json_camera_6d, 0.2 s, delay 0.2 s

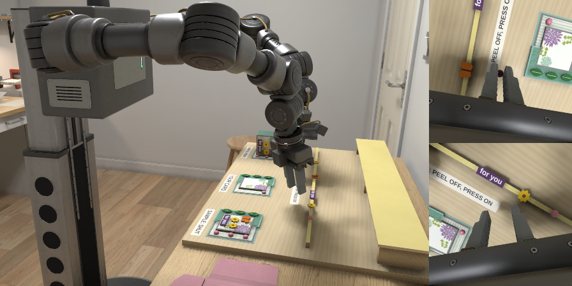R 207 108 995, 21 89 41, 44 29 -85, 33. L 235 59 1144, -9 100 -3, -97 -8 24, 10. Base. Camera 474, 0 -95 -30
{"right": {"position": [0.207, 0.108, 0.995], "rotation": [0.874, -0.361, 0.326, 0.436, 0.286, -0.853], "gripper": 0.033}, "left": {"position": [0.235, 0.059, 1.144], "rotation": [-0.240, -0.052, -0.969, -0.967, -0.080, 0.243], "gripper": 0.010}, "base": [0.000, 0.000, 0.000]}

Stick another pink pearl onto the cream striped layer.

{"right": {"position": [0.230, 0.113, 0.971], "rotation": [0.961, -0.257, 0.099, 0.176, 0.299, -0.938], "gripper": 0.033}, "left": {"position": [0.200, 0.076, 1.087], "rotation": [-0.232, -0.052, -0.971, -0.969, -0.079, 0.236], "gripper": 0.000}, "base": [0.000, 0.000, 0.000]}
